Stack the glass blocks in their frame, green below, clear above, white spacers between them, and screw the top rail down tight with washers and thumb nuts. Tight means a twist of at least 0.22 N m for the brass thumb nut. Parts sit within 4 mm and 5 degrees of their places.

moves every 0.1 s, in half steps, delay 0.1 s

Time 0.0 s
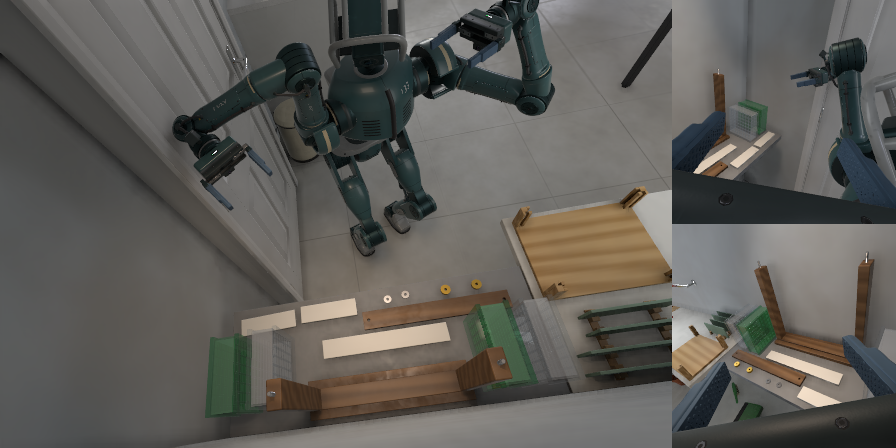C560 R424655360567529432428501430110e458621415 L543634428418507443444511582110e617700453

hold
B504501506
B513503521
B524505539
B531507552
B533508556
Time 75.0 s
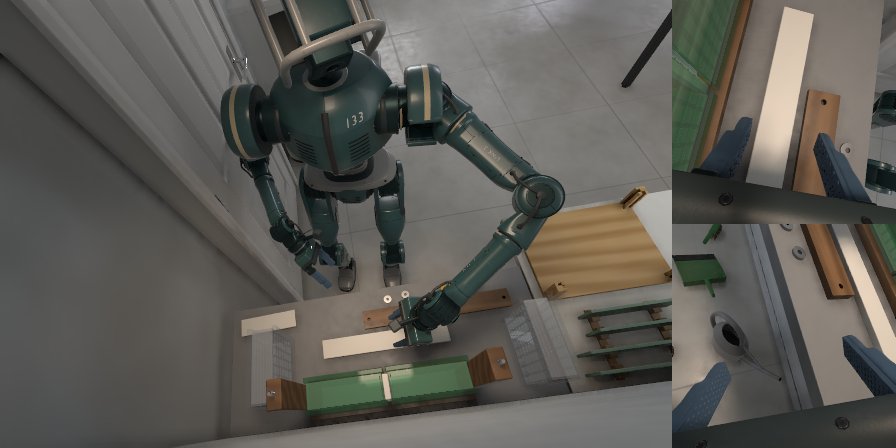C560 R454761347558569458504445416110e394717439 L500744294450587495489500599061e576663343

L500500500498500499500
hold
hold
hold
Le502514505
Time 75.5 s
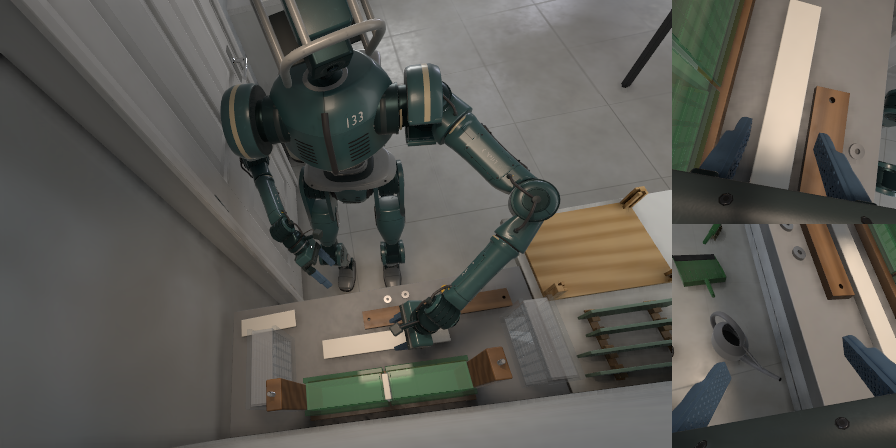C560 R454761347558569458504445416110e394717439 L500746293451587494489500599061e575664343

Le507534515
L500500500e507544520
Le505546521
Le504546523
Le500546522
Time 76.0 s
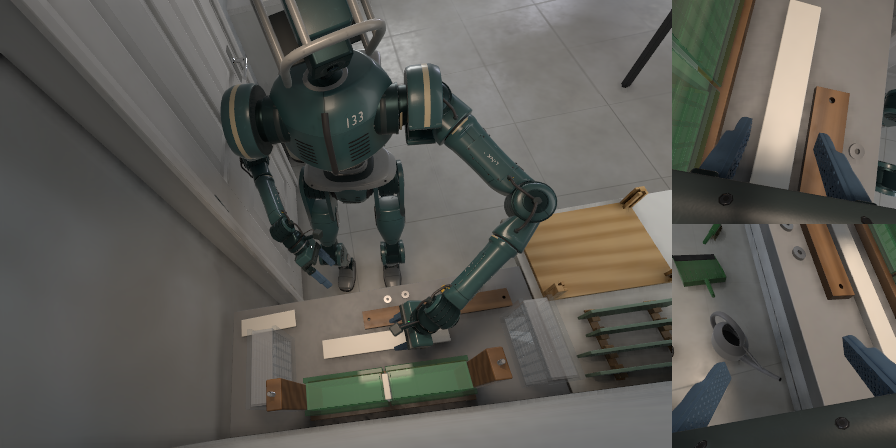C560 R454761347558569458504445416110e394717439 L500746293451587494489500599061e577672347

Le498546523
Le494546521
Le491546522
Le487548523
Le484548524
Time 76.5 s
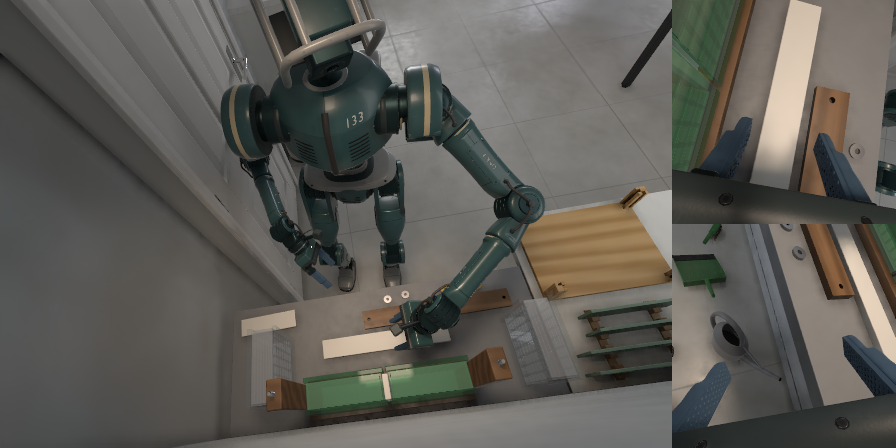C560 R454761347558569458504445416110e394717439 L500746293451587494489501599061e576684352

Le481548523
Le477546521
Le474546522
hold
Le491514507
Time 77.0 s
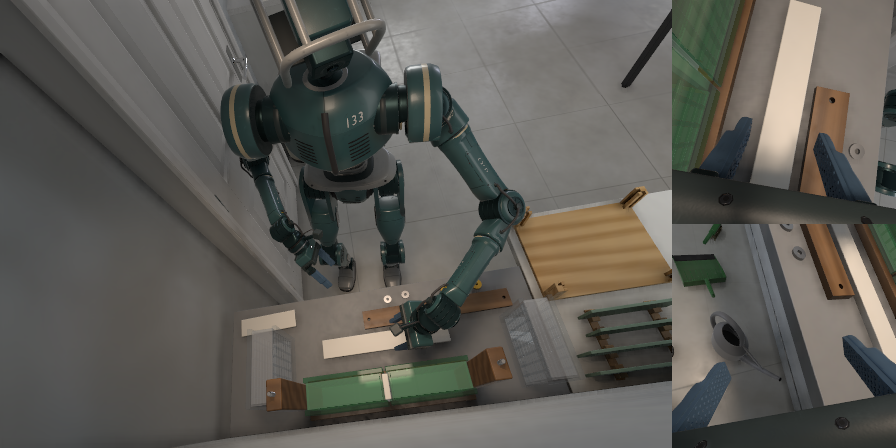C560 R454761347558569458504445416110e394717439 L500746293451587494489501599061e570697358

L500500500
hold
hold
L484528498500500500487
L465554497500500500476
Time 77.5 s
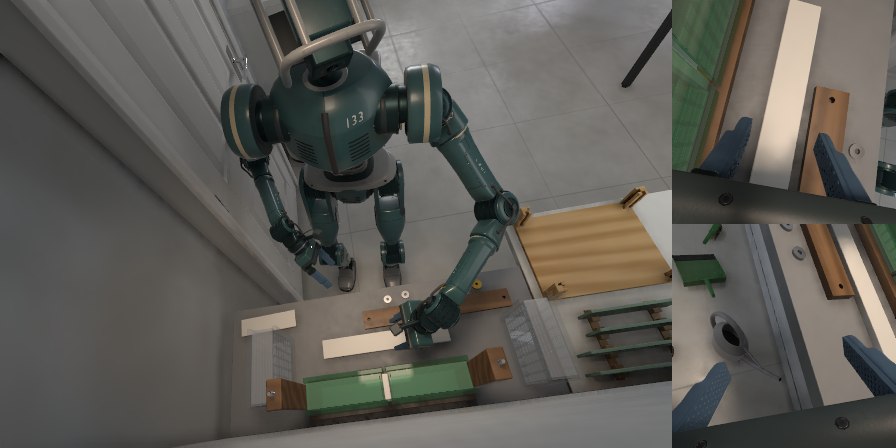C560 R454761347558569458504445416110e394717439 L500746293451587494489501599061e569699359

L455568500
L460564500500498500487
L473550498
L487532499500500500500
L496520499
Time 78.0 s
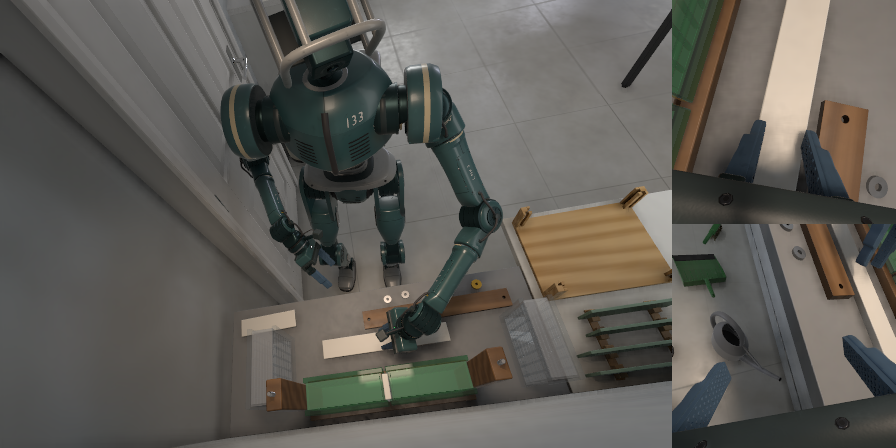C560 R454761347558569458504445416110e394717439 L491761293451587494488500599036e560704358

L500518500
L501512498
L501510496
L503510493
L504510491
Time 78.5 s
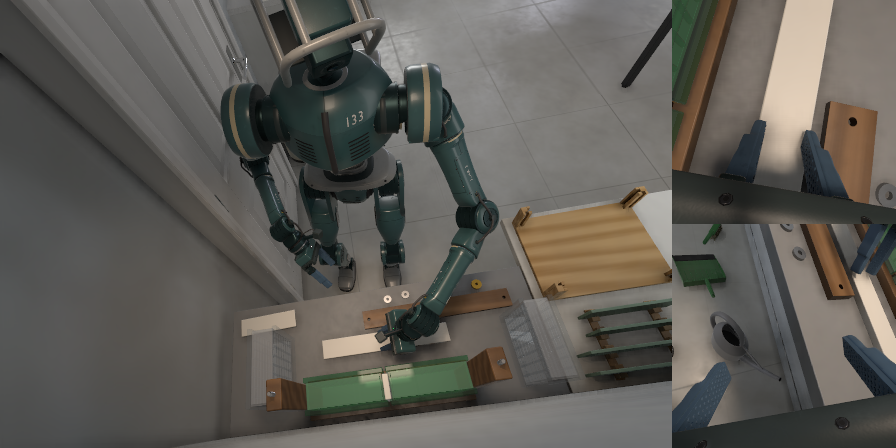C560 R454761347558569457504445416110e394717439 L490763292450586494489501599036e558704358

L502506494
L503502499501500498506
L503496499
L503490499500500500519
L501484498
